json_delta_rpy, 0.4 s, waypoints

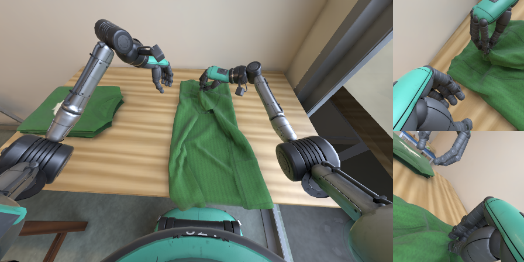R 661 3 861, 21 50 -84, 23 81 54, 0, tips 15 38 125, 22 51 126, 4 50 126, -12 47 122, -28 49 110. L 573 150 930, -2 -2 -100, -91 41 1, 30, tips 15 -24 125, 21 -69 126, 4 -69 125, -12 -69 122, -28 -71 109. Base. Head 3 46. Camera 150 4 1247, 57 4 -82, 5 -100 -1

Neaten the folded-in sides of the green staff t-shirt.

{"right": {"position": {"x": 0.6, "y": -1.4, "z": -16.4}, "rotation": {"roll": 3.0, "pitch": -1.2, "yaw": 0.0}, "thumb": {"thumb_x": 6.1, "thumb_y": 44.5, "thumb_z": -26.4}, "index": {"index_x": -4.2, "index_y": -26.9, "index_z": -14.3}, "middle": {"middle_x": 1.2, "middle_y": -13.5, "middle_z": -7.7}, "ring": {"ring_x": 0.0, "ring_y": -0.1, "ring_z": 0.0}, "little": {"little_x": 0.0, "little_y": 0.4, "little_z": 0.0}}, "left": {"position": {"x": 0.1, "y": 0.0, "z": 0.0}, "rotation": {"roll": -0.4, "pitch": -0.4, "yaw": 0.0}, "thumb": {"thumb_x": 0.0, "thumb_y": -0.1, "thumb_z": 0.0}, "index": {"index_x": 0.0, "index_y": 0.3, "index_z": -0.7}, "middle": {"middle_x": -0.2, "middle_y": 0.2, "middle_z": -0.6}, "ring": {"ring_x": 0.0, "ring_y": -0.1, "ring_z": 0.0}, "little": {"little_x": 0.0, "little_y": -0.1, "little_z": 0.0}}, "base": {"forward": 0.3, "left": 0.0, "turn_left": 0.0}}
